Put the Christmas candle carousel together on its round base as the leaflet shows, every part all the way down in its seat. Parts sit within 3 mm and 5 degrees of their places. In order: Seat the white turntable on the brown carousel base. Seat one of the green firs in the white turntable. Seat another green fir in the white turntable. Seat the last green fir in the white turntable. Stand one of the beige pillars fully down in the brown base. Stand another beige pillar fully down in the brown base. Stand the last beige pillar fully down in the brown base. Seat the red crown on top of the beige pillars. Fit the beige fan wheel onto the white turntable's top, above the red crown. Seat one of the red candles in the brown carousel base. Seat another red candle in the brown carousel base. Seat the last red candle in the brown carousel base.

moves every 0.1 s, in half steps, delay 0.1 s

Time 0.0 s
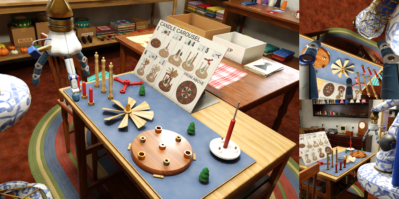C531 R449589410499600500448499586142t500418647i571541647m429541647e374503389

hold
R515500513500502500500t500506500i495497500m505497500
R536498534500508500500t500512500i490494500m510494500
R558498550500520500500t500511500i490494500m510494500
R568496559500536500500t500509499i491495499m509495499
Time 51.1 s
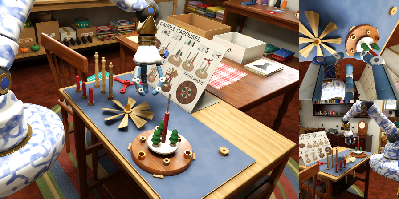C531 R503605444508595471526470408030t500477647i519512647m480512647e424514440

R428462594513488509500
R426464593513490509500
R428466594512490508500
R428466594512488508500
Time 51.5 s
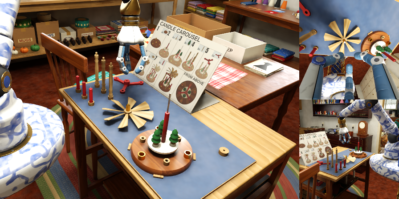C531 R487597465506598481535480408030t500477646i520512647m480512647e416511437

R425468594515488507500
R426470593513488506500
R425472594513488506500
R427478596513488506500
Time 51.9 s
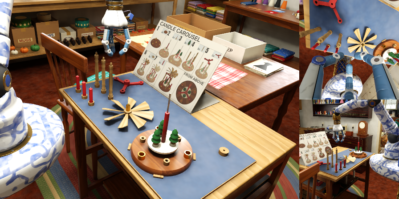C531 R471590486503599490544490411030t500477646i520512647m480512647e411511438

R427494591513490506500e480520523
R429514588511492505500
R441536576508494503500
R458552554506496502500
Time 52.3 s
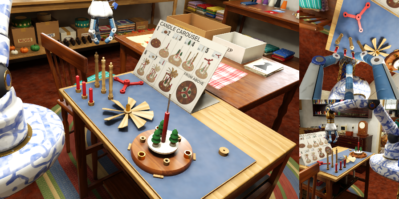C531 R456590506501600498551498414030t500477646i520512647m480512647e407516444

R478552531
R492542512
R499524502
R501508498
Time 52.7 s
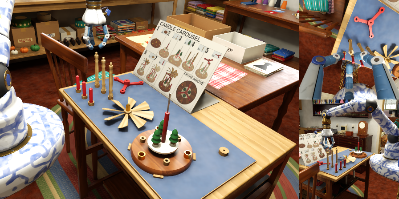C531 R451600512500600500552500414030t500477646i520512647m480512647e406520447

hold
hold
R506518499
R509536497
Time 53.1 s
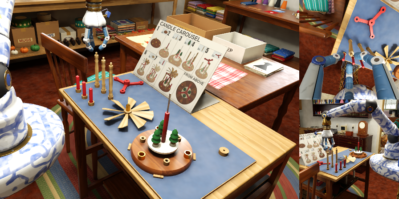C531 R452601512500600500552500414030t500477646i520512647m480512647e407520447

R507544497
R502542497
R501534498
R500524500
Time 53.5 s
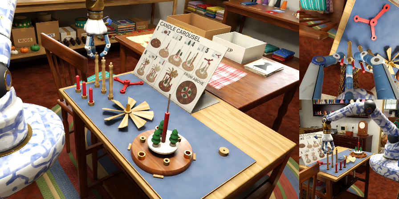C531 R453610512500600500552500414030t500477646i520512647m480512647e407523449

R500512500
hold
hold
Rt500502500i498498500m503498500
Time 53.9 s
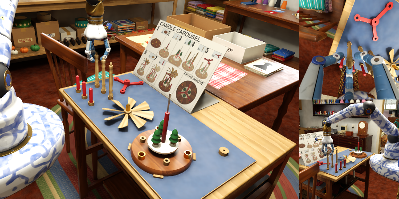C531 R453612512500600500552500414030t500477646i520512647m480512647e407523450

R500498500t500505500i496497500m505497500
Ri496497500
Rt500505500i495497500m505497500
Rt500505500i495497500m505497500
Rt500505500i495497500m505497500
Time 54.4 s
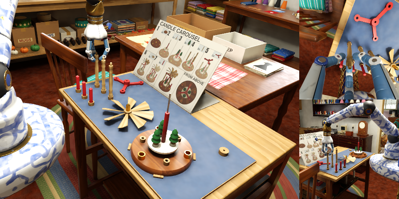C531 R453612512500600500552500414016t500483646i514508647m486508647e407523450

Rt500505500i495497500m505497500
Rt500503498i495497497m505497497
Rt500511494i485492490m515491490
Rt500518489i476487482m524486482
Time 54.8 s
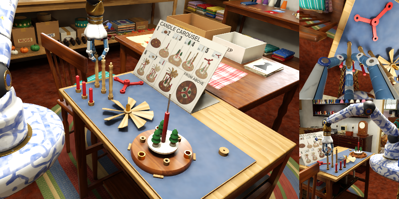C531 R453612512500600500552500414012t500485647i512507647m489507647e407523450

Rt500520488i474486481m525485481
hold
Rt500519489
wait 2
R500476500
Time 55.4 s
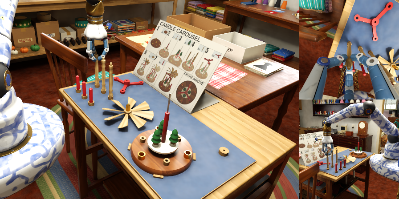C531 R453612512500600500552500414009t500487645i511506646m490506646e407523450

R503452499
R508438498
R521432497
R551426490
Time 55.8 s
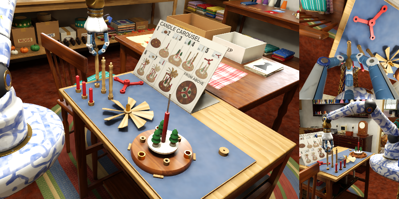C531 R454602512500600500552500414009t500487645i511506646m490506646e409519447

R580428480
R593432462
R591440447e543488485
R587454427e534480477
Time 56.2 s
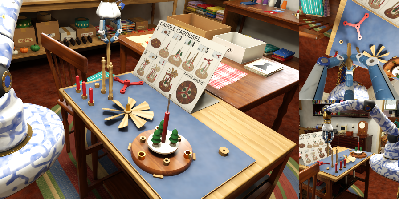C531 R471586505500600500552500414009t500487645i511506646m490506646e418517444

R583468415
R579482406
R577494402
R575502401
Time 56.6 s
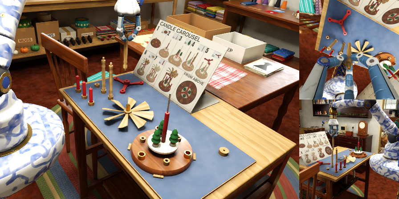C531 R489581486500600501552501414009t500487645i511506646m490506646e425511436

R575508401499500502500
R575512398
R574516400e535498482
R571520401e537504486
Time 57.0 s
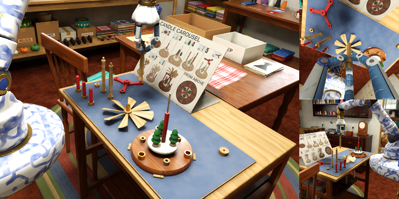C531 R507583461499600501552501414009t500487645i511506646m490506646e433509430

R573524402e543506485
R573526402
R572528403
R572532403
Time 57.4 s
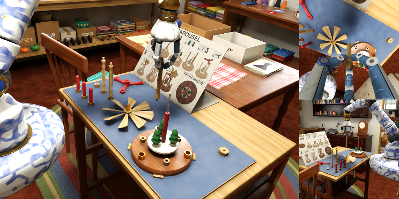C531 R522589440499600501552501414009t500487645i511506646m490506646e444511427

R568536406
R555538421
R543540440
R524540466
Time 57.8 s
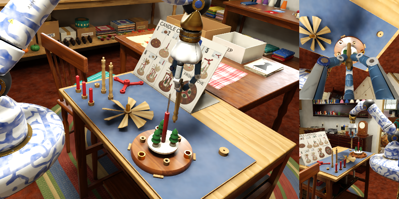C531 R534596424499600501552501414009t500487645i511506646m490506646e456516423

R509536487
R501520498
hold
hold
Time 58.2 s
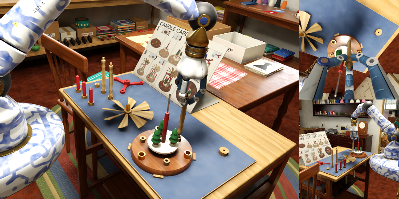C531 R536602421499600500552501414009t500487645i511506646m490506646e458518423

hold
R500502500
R500506500
R500510500
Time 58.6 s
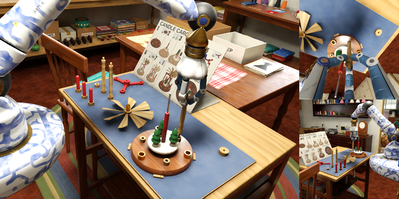C531 R536603421499600500552501414009t500487645i511506646m490506646e458518423

R498512499
R498510499
R500510500i475487482m524484482
R500510500
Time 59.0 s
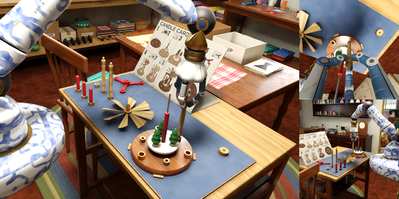C531 R536606421499600500552501414009t500487645i511506646m490506646e459518423

R500510500
R500510500
R500510500
R500508500e503506507
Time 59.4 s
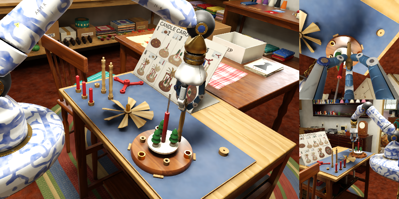C531 R536608421499600500552501414009t500487645i511506646m490506646e459519424

R500500500
hold
hold
hold
R500500500
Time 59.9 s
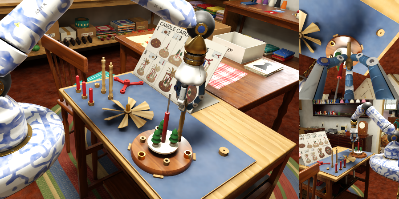C531 R536608421499600500552501414010t500486646i511506646m489506646e459519424

hold
Rt500516491i478489485m520486485
Rt500507497i490495495m509494495
Rt500499500i501500500m500500501
Rt500499500m499501500
Rt500499500i501501500m499501500
Rt500498499i501501499m498501499
Rt500496499i504503499m496502499
Rt500493500i506504500m493504500
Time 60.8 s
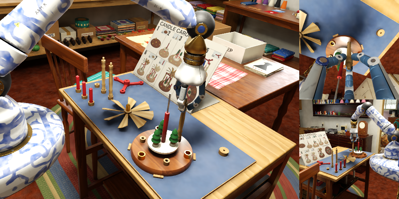C531 R536608421499600500552501414016t500483645i514508646m487508646e459519424

Rt500496501i505503501m494503500
Rt500498501
hold
hold
R500476500t500498500i501501500
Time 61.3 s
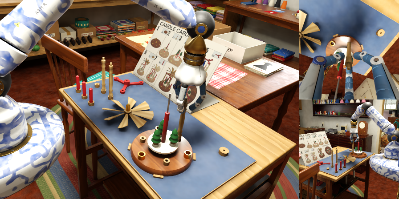C531 R536608421499600500552501414027t500479646i519510646m481511646e459519424

R500452500
R500440500i501501500
R496438502
R481436519
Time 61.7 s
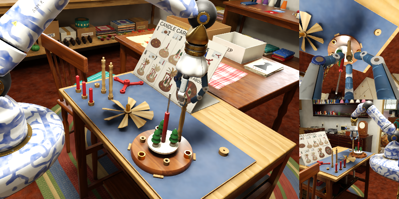C531 R536598421499600500552501414029t500477646i520511646m481511646e456516422

R460440541500498500500
R439452565500496500500
R425464580499496502500
R416476586499494502500
